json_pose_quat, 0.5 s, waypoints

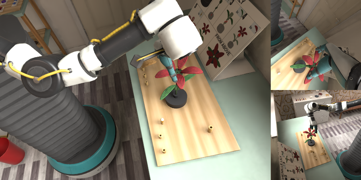R 467 -511 239, 13 -2 -99, 30 95 2, 96, tips 15 -11 123, 22 103 125, 5 98 126, -9 40 66, -21 39 59. Base. Camera 201 -842 712, 23 55 -80, 81 -57 -16
{"arm": {"position": [0.467, -0.511, 0.239], "rotation": [0.064, 0.154, 0.986, -0.001], "gripper": 0.096, "thumb": [0.015, -0.011, 0.123], "index": [0.022, 0.103, 0.125], "middle": [0.005, 0.098, 0.126], "ring": [-0.009, 0.040, 0.066], "little": [-0.021, 0.039, 0.059]}, "base": [0.000, 0.000, 0.000]}

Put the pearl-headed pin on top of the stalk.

{"arm": {"position": [0.463, -0.521, 0.263], "rotation": [0.049, 0.204, 0.978, -0.005], "gripper": 0.073, "thumb": [0.015, 0.005, 0.125], "index": [0.024, 0.092, 0.126], "middle": [0.006, 0.091, 0.125]}}
